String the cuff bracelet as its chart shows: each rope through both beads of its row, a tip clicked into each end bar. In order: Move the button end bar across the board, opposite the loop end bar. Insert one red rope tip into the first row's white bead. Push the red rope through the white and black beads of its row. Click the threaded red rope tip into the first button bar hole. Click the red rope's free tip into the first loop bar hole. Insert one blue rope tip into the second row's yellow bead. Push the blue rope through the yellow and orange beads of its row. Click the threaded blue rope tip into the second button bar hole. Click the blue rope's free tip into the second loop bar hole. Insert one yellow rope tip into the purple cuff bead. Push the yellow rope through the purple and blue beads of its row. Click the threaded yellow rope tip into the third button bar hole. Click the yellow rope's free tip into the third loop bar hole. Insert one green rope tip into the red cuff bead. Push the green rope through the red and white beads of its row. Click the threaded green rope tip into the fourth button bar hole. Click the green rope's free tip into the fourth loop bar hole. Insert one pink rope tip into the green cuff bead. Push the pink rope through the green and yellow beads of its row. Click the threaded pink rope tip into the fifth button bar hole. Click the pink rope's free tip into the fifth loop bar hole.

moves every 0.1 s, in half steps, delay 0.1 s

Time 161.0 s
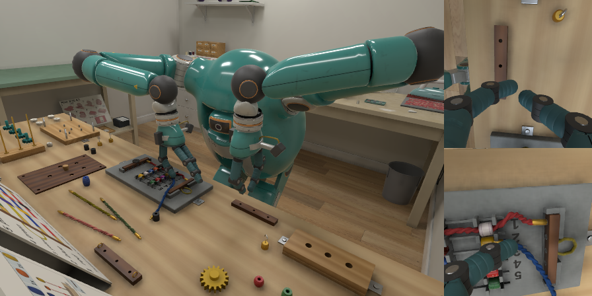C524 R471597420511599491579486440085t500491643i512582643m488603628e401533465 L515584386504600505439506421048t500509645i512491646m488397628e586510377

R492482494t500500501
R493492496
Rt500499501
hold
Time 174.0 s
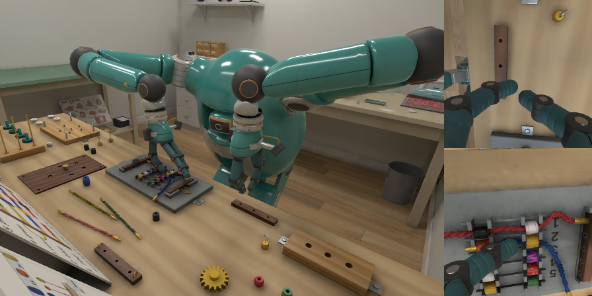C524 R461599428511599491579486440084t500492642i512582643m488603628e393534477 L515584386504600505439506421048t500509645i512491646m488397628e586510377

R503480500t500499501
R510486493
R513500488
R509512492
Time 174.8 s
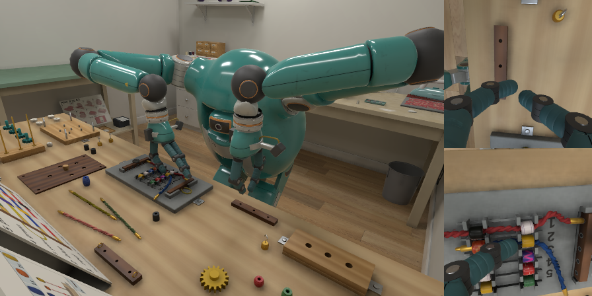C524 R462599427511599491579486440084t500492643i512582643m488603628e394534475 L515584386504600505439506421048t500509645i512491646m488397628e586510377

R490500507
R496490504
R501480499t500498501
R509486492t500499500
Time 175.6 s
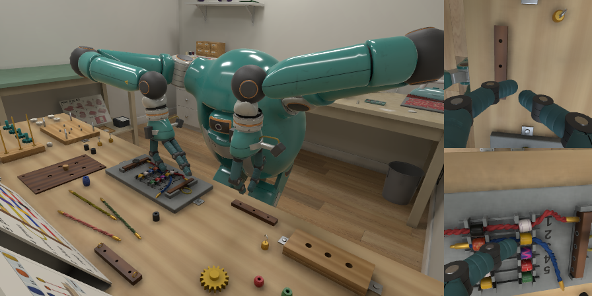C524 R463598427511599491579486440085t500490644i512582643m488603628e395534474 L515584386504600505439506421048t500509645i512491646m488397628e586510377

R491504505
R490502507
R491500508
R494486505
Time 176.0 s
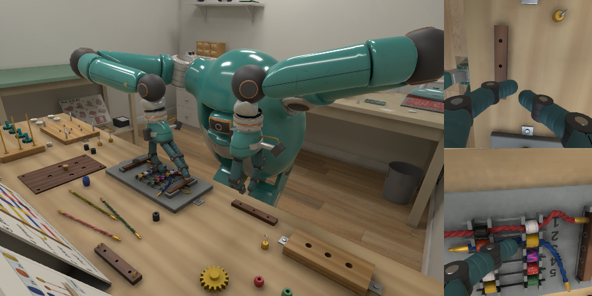C524 R461599428511599491579486440084t500491643i512582643m488603628e393534477 L515584386504600505439506421048t500509645i512491646m488397628e586510377

R496474501t500499500
R484470504
R470474509
R476482509t500500501
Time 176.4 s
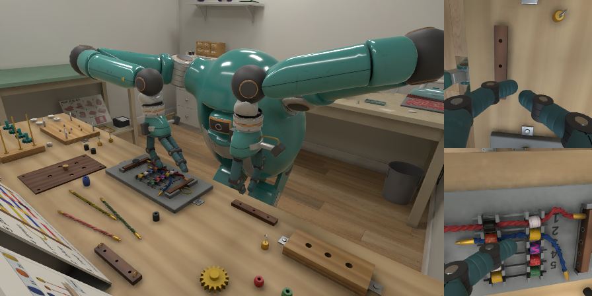C524 R458594429511599491579486440085t500490643i512582643m488603628e392531481 L515584386504600505439506421048t500509645i512491646m488397628e586510377

hold
hold
hold
hold
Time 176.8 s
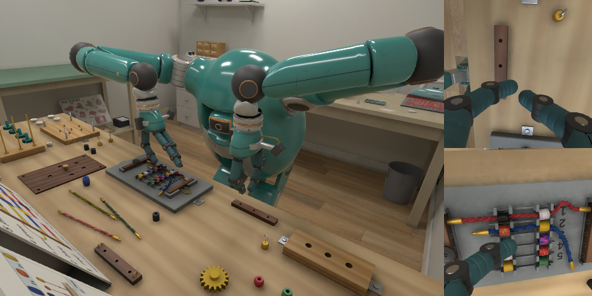C524 R456593430511599491579486440085t500490644i512582643m488603628e391531482 L515584386504600505439506421048t500509645i512491646m488397628e586510377

hold
hold
R524510488e514496474
R546520479
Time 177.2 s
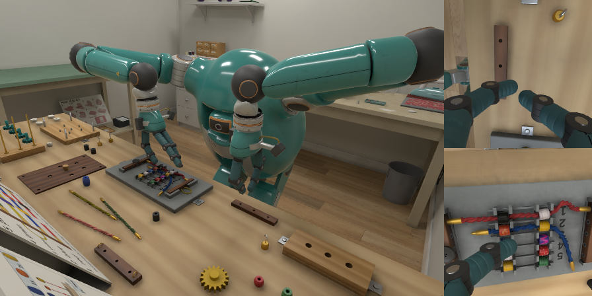C524 R457593430511599491579486440085t500490644i512582643m488603628e392531480 L515584386504600505439506421048t500509645i512491646m488397628e586510377

R536522483
R513520493
R500518500
R499518501
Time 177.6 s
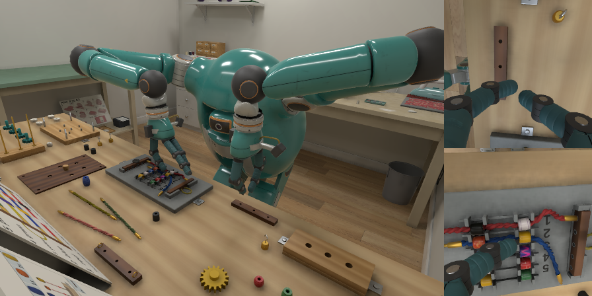C524 R463597427511599492579486440085t500490644i512582643m488603628e395533475 L515584386504600505439506421048t500509645i512491646m488397628e586510377

R497512503
R493504507
R488504508t500499500
R488500508
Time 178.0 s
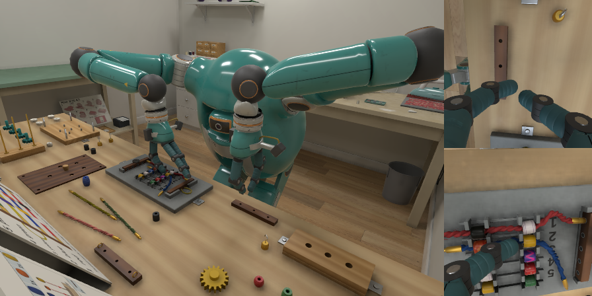C524 R461599428511599491579486440084t500492643i512582643m488603628e394534476 L515584386504600505439506421048t500509645i512491646m488397628e586510377

R496486504
R499474501
R484468504
R469472510
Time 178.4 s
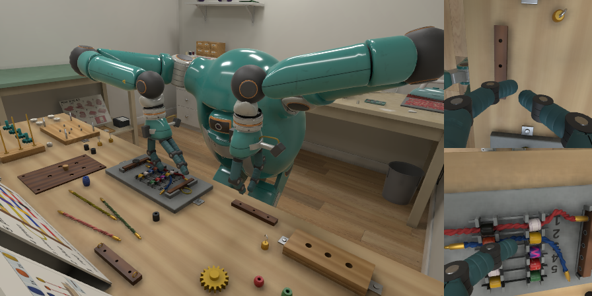C524 R460596428511599491579486441085t500491643i512582643m488603628e393531479 L515584386504600505439506421048t500509645i512491646m488397628e586510377

R476484509
R491496503
hold
R500500500
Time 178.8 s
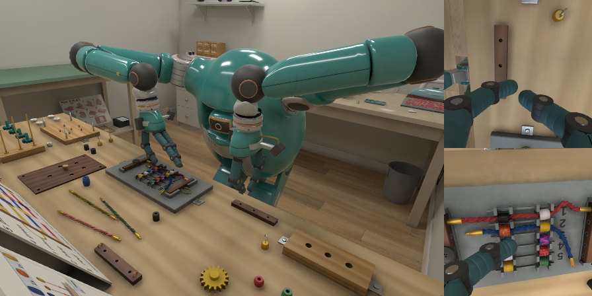C524 R456593430511599491579486440085t500490643i512582643m488603628e391531482 L515584386504600505439506421048t500509645i512491646m488397628e586510377

hold
hold
hold
hold
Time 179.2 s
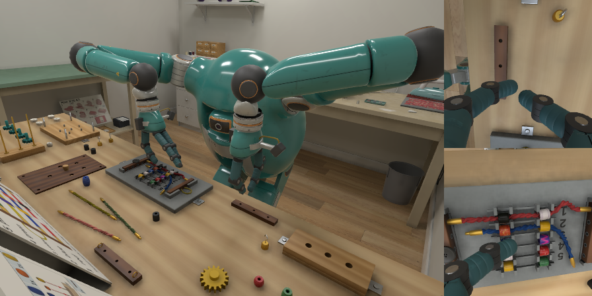C524 R456593430511599491579486440085t500490643i512582643m488603628e391530482 L515584386504600505439506421048t500509645i512491646m488397628e586510377

hold
hold
hold
hold
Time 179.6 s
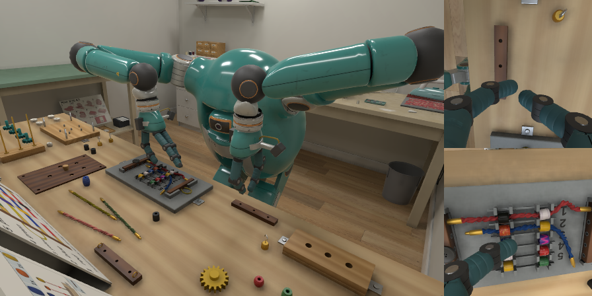C524 R456593430511599491579486440085t500490643i512582643m488603628e391530482 L515584386504600505439506421048t500509645i512491646m488397628e586510377

hold
hold
hold
hold
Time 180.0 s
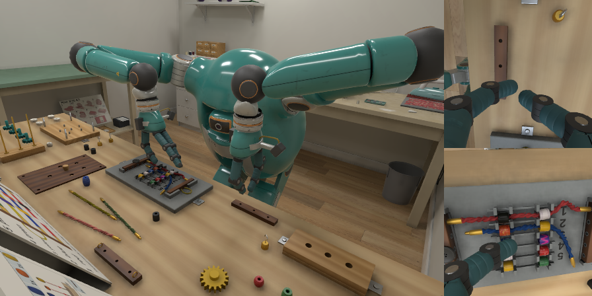C524 R456593430511599491579486440085t500490643i512582643m488603628e391530482 L515584386504600505439506421048t500509645i512491646m488397628e586510377

Rt500503500i500512493m500489509
Ri500520487m500479515
Ri500518487m500479514
Ri500511491m500478512
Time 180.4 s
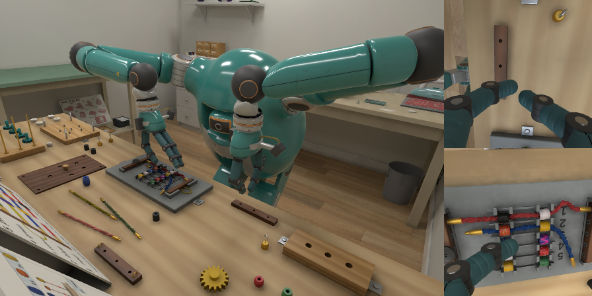C524 R456593430511599491579486440084t500493643i512597634m488590638e391530482 L515584386504600505439506421048t500509645i512491646m488397628e586510377

Rm500477509
Rm500476508
Rm500476506
Rm500476504
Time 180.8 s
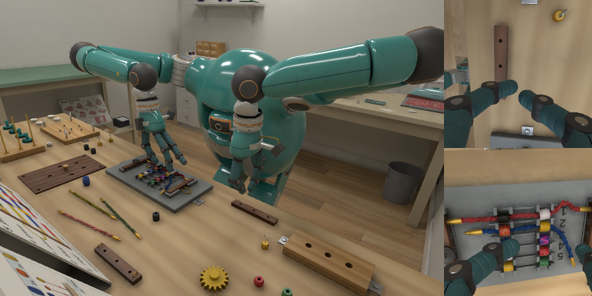C524 R456593430511599491579486440072t500493643i512602630m488563650e391530482 L515584386504600505439506421048t500509645i512491646m488397628e586510377

Rt500500501m500476502
Rt500499501m500476500
Rt500498501m500476498
Rt500498501m500476496
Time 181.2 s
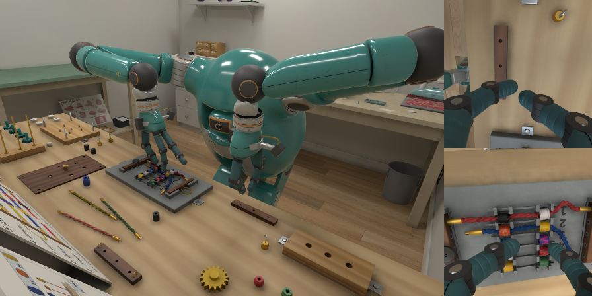C524 R456593430511599491579486440058t500493644i512602630m488534653e391530482 L515584386504600505439506421048t500509645i512491646m488397628e586510377

R500500500500494500500m500479495
R497500503501462501500m500485495
R493500507501430501500m500492497
R491500508500414503500e499502501
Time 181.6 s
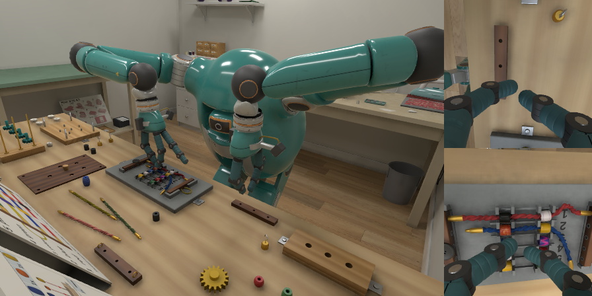C524 R456593430512599494589486456048t500491645i512602630m488510647e391532482 L515584386504600505439506421048t500509645i512491646m488397628e586510377

R493500510500410503500
R493500510500410503500
R493500510500410503500
R494500508500410503500
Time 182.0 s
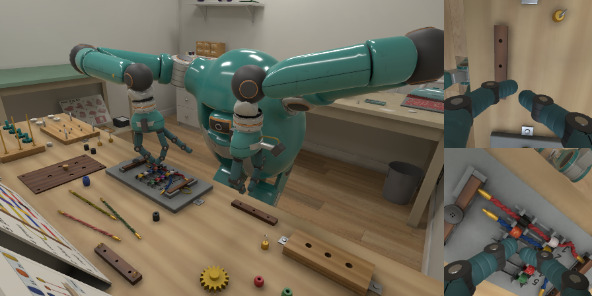C524 R454593433512599502597488522047t500491645i512602630m488508647e391533481 L515584386504600505439506421048t500509645i512491646m488397628e586510377

R494500508501412501500e506506486
R494500508501412501500e503500492
R494498511500410500500
R493498510500410500500
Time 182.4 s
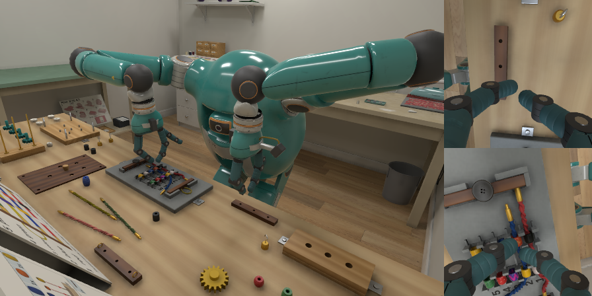C524 R452592435507599508563489577047t500491645i512602630m488508647e392534479 L515584386504600505439506421048t500509645i512491646m488397628e586509377

R494504511500412500500
R495500510500412500500
R495500510500416500500e502500496
R496500504500448500500
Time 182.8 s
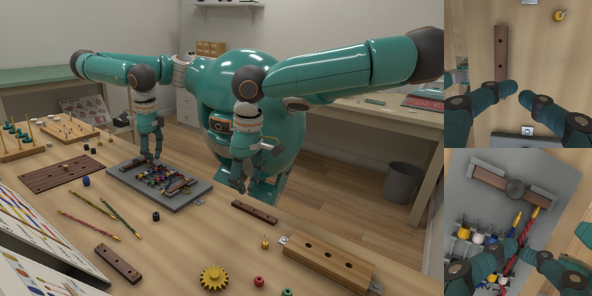C524 R451593437501599511501489599047t500491645i512602630m488508647e392536478 L515584386504600505439506421048t500509645i512491646m488397628e586510377

hold
hold
hold
R486522497499500501500
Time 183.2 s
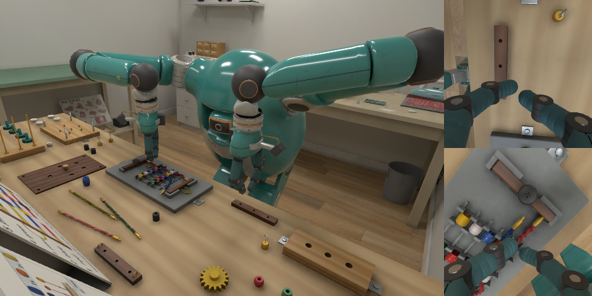C524 R450593437499599511486489598047t500491645i512602630m488508647e392536478 L515584386504600505439506421048t500509645i512491646m488397628e586510377

R475540494
R480536497
R492522500
R499510499
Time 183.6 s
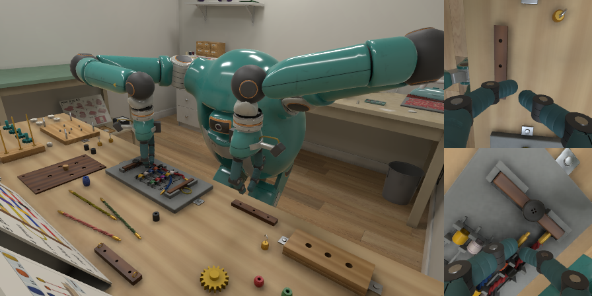C524 R447599437499599510486490599047t500491645i512602630m488508647e391540480 L515584386504600505439506421048t500509645i512491646m488397628e586510377

R499504499
R499504499t500501499
R499506499t500502499
Rt500503498
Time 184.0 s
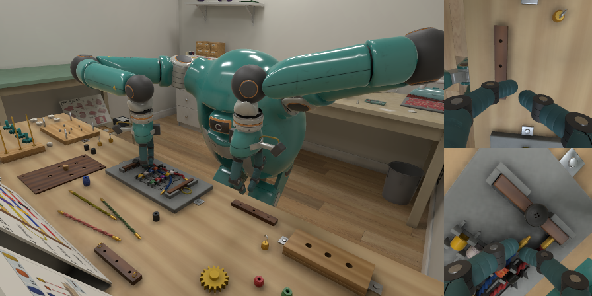C524 R447600436498599510486490599046t500492644i512602630m488508647e391540480 L515584386504600505439506421048t500509645i512491646m488397628e586510377

hold
R499504501
hold
Rm500500501
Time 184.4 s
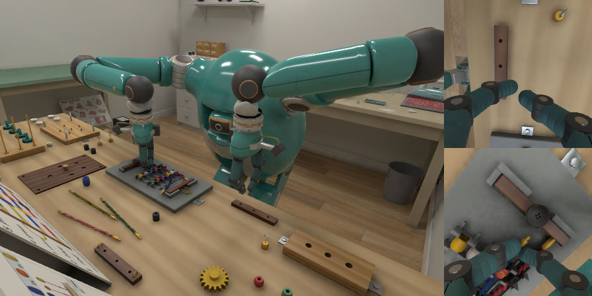C524 R446600436499599510486490599043t500494643i512602630m488508646e391540480 L515584386504600505439506421048t500509645i512491646m488397628e586510377

Rt500505497m500493497
Rt500509495m500489494
Rt500512493m500487492
Rt500514491m500486491
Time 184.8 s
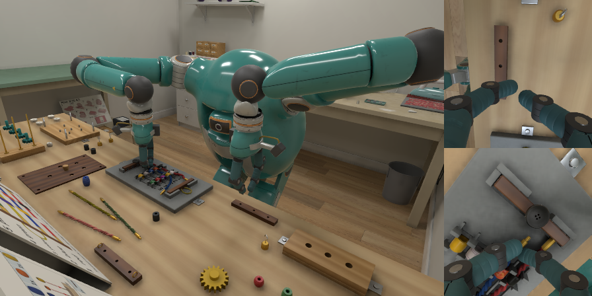C524 R446601436498599510486490599040t500496642i512602630m488506645e391540480 L515584386504600505439506421048t500509645i512491646m488397628e586510377

Rt500515490m500485491
Rt500516489m500482489
Rt500516489m500481489
Rt500517488
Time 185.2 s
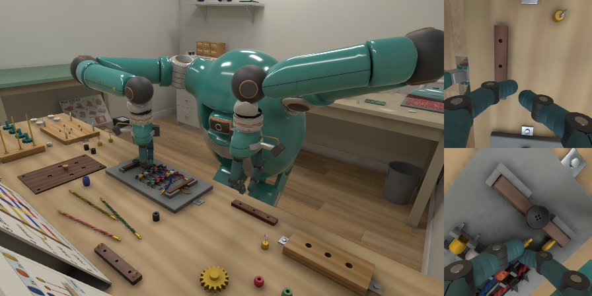C524 R446601436498599510486490599040t500497641i512602630m488506644e391540480 L515584386504600505439506421048t500509645i512491646m488397628e586510377

Rt500518488m500481490
hold
hold
hold
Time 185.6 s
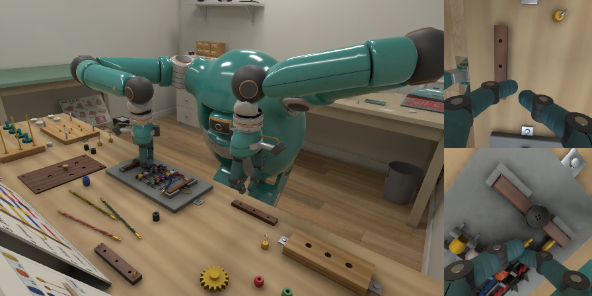C524 R446601436498599510486490599039t500498641i512602630m488506644e391540480 L515584386504600505439506421048t500509645i512491646m488397628e586510377

hold
hold
R499498501500496500500
R496498504500492500500
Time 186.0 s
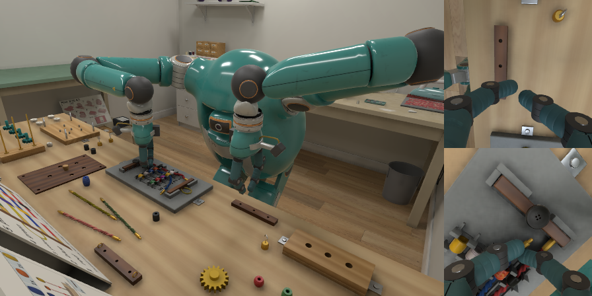C524 R446601436498599510486490598039t500498642i512602630m488506644e391540480 L515584386504600505439506421048t500509645i512491646m488397628e586510377

R494496505500490500500
R494496505500490500500
hold
R499500501500498500500
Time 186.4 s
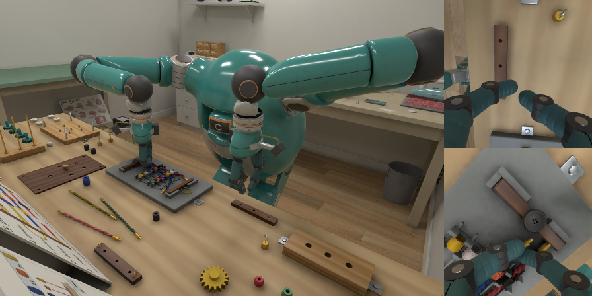C524 R445600437498599510479490597039t500498642i512602630m488506644e390540481 L515584386504600505439506421048t500509645i512491646m488397628e586510377

hold
hold
R496500504500494497500
R493500507497488494500
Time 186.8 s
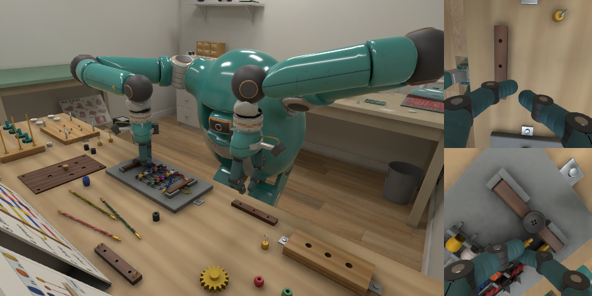C524 R445600437498599510478490597039t500498642i512602630m488506644e390540482 L515584386504600505439506421048t500509645i512491646m488397628e586510377

R493500507
R496500504499496499500
R494500503
R494500503
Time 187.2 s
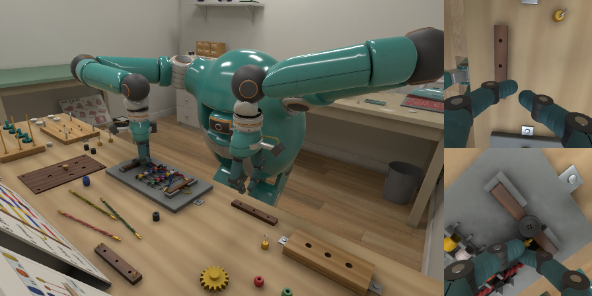C524 R444600439500600508472492596039t500498642i512602630m488506644e389540485 L515584386504600505439506421048t500509645i512491646m488397628e586510377

R496500504
R494500505
R494500505
R494500508
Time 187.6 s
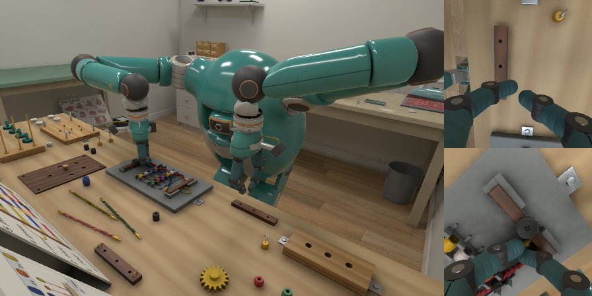C524 R443600439500600508473492596039t500498642i512602630m488506644e388540486 L515584386504600505439506421048t500509645i512491646m488397628e586510377

R493500510
R491500508t500499500m500496499
Rt500502498m500493498
R491502508t500505495m500491497
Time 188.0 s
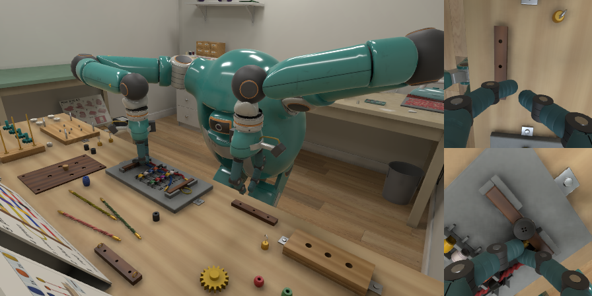C524 R443600440500600508473492596041t500496642i512602630m488505644e388540487 L515584386504600505439506421048t500509645i512491646m488397628e586510377

R491502505t500509493m500490495
R491500505t500513492m500490495
R491500505t500517490m500491494
hold
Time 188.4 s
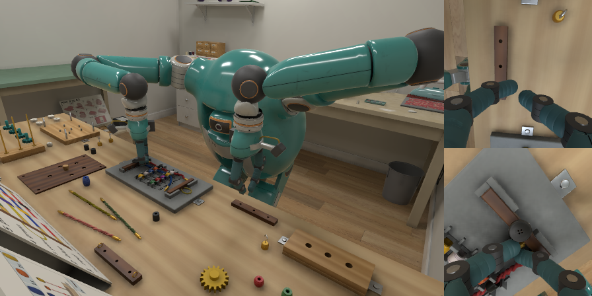C524 R442600440500600508472493596041t500494642i512602630m488503644e388540488 L515584386504600505439506421048t500509645i512491646m488397628e586510377

hold
R491502505t500504500m500499499
Rt500508498m500498499
Rt500513494m500497498
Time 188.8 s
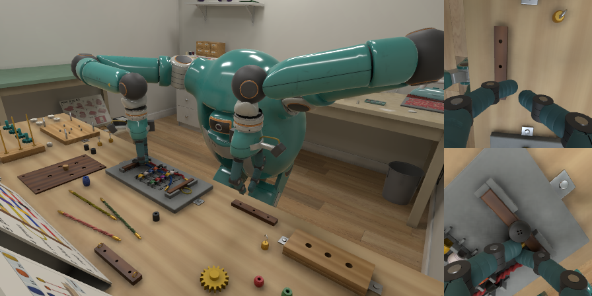C524 R442600440501600508473493596041t500495642i512602630m488504644e388540488 L515584386504600505439506421048t500509645i512491646m488397628e586510377

R490502507t500517490m500496497
Rm500494495
Rt500517489m500493494
R490502510
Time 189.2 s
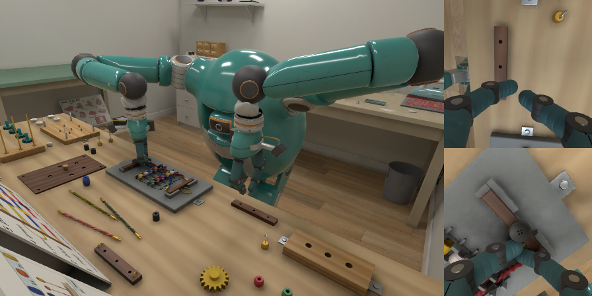C524 R442600440501600508473493596040t500497642i512602630m488505644e388540488 L516584386504600505439506421048t500509645i512491646m488397628e586510377

hold
hold
hold
R497504503
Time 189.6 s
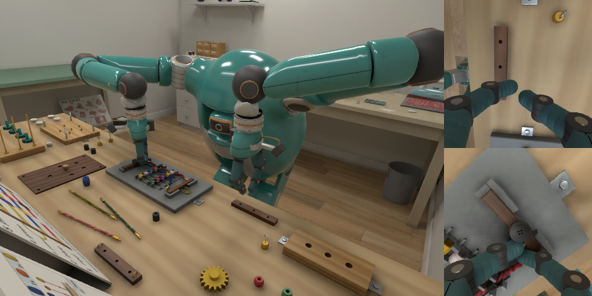C524 R442600440501600508473493596039t500497642i512602630m488505643e388540488 L515584386504600505439506421048t500509645i512491646m488397628e586510377

R503504497
R503502497
R501502499t500499501m500494500
Rt500499499m500489499
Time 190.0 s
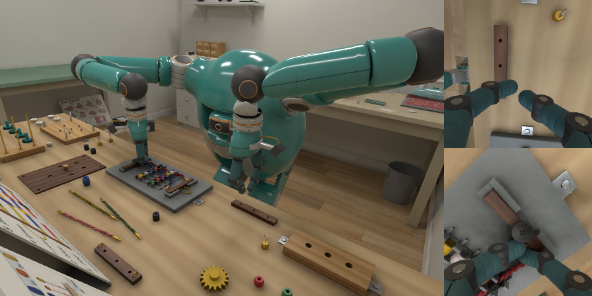C524 R442600440500600509473492596039t500499641i512602630m488508643e388540486 L515584386504600505439506421048t500509645i512491646m488397628e586510377

Rt500500496m500490500
Rt500501496m500488498
Rt500505495m500487496
Rt500511492m500487494
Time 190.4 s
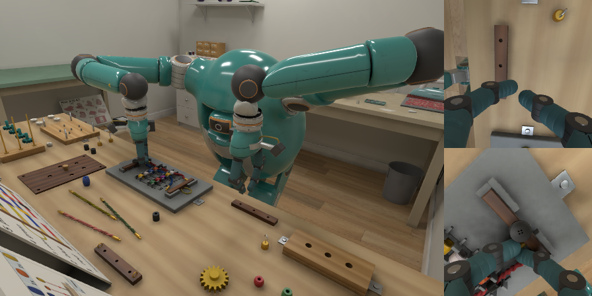C524 R442600440500600509473491596042t500493642i512602630m488503645e388540486 L515584386504600505439506421048t500509645i512491646m488397628e586510377

hold
Rt500500503m500506503
Rt500502503m500511505
Rt500504502m500515506
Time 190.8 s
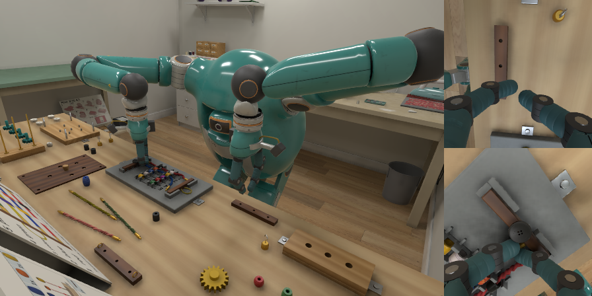C524 R442600440500600509473492596043t500493643i512602630m488504646e388540486 L515584386504600505439506421048t500509645i512491646m488397628e586510377

Rt500506500m500516506
Rt500501500m500516505
Rt500499497
Rt500494498m500513503
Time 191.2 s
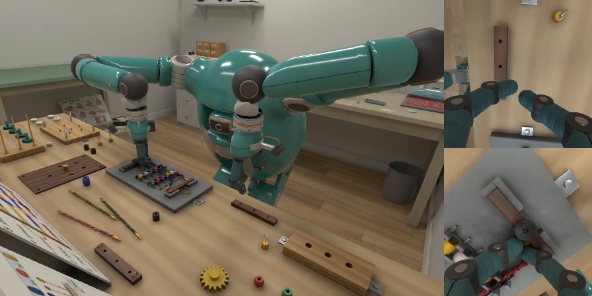C524 R443599439500600508473492596042t500497644i512602630m488509649e388540486 L515584386504600505439506421048t500509645i512491646m488397628e586510377

Rt500495500m500511501
Rt500496503m500510501
Rm500508500
Rm500507501
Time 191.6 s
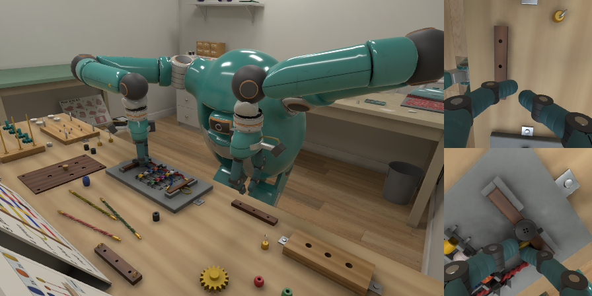C524 R443600439500600508473492596047t500491644i512602630m488509647e388540486 L515584386504600505439506421048t500509645i512491646m488397628e586510377

Rm500506502
Rm500505504
Rt500502499m500502503
Rt500503498m500500503
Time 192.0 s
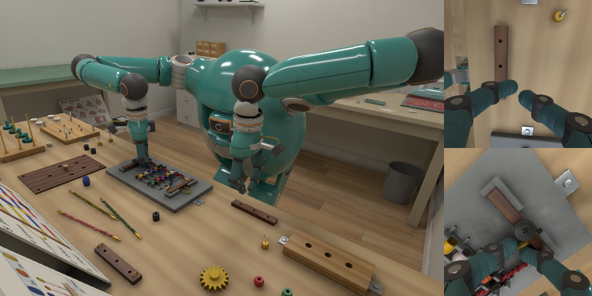C524 R443600439500600508473492596047t500491645i512602630m488508647e388540486 L515584386504600505439506421048t500509645i512491646m488397628e586510377

R500502500t500501500m500501503
R503502497t500499501
R504500496m500503501
R507496496m500503498
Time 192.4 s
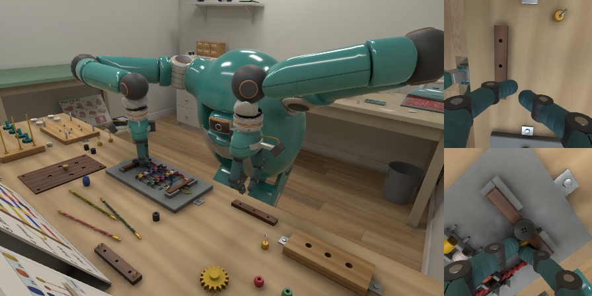C524 R443599439500600509473492596046t500491645i512602630m488508650e389540486 L515584386504600505439506421048t500509645i512491646m488397628e586510377

R507488496m500506498e503484494
R507478496m500506498e504482493
R503468497m500501499e503482497
R501462499m500498499
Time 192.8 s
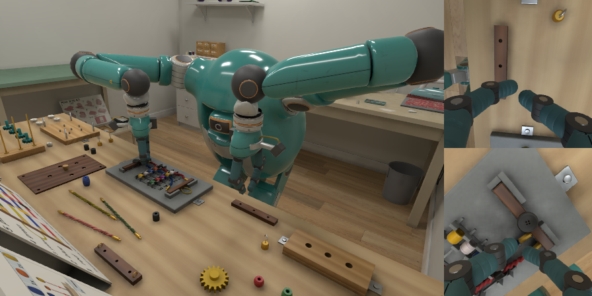C524 R444595438500600508472492596049t500491646i512602630m488513647e389537484 L515584386504600505439506421048t500509645i512491646m488397628e586510377

R500472500
hold
Rm500499500
hold
R500500500m500498500
hold
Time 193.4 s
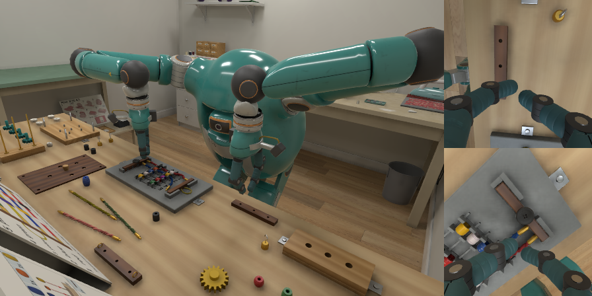C524 R444591438500600508473492596047t500491646i512602630m488508647e389535484 L515584386504600505439506421048t500509645i512491646m488397628e586510377

hold
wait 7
R506500492500538500500
R513500485501574501500
R515502483501586501500e506490489
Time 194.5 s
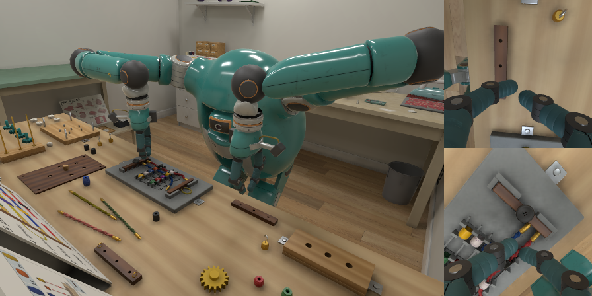C524 R446591437502600509499491600047t500491646i512602630m488508647e390535483 L515584386504600505439506421048t500509645i512491646m488397628e586510377

R515502483501588501500
R515500486503588500500
R515502486503588500500
R513502485501586501500
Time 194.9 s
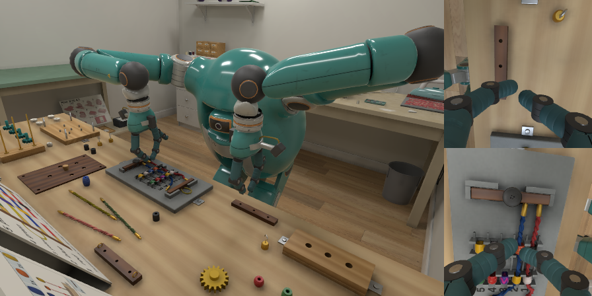C524 R449592433507599508561490579047t500491646i512602630m488508647e391534481 L515584386504600505439506421048t500509645i512491646m488397628e586509377

R513502485501586501500e502492496
R515500486500588500500e504488496
R516498485500588500500e503486497
R516500482500586500500
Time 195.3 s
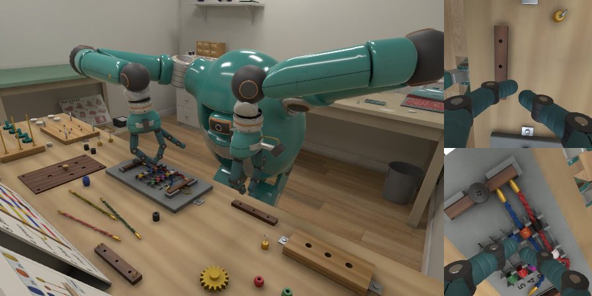C524 R452592430510599503596490525047t500491646i512602630m488508647e392532480 L515584386504600505439506421048t500509645i512491646m488397628e586510377

R518504481500588500500
R519500482499588501500
R517500484499586501500e509486486
R517502484499588499500e510484485
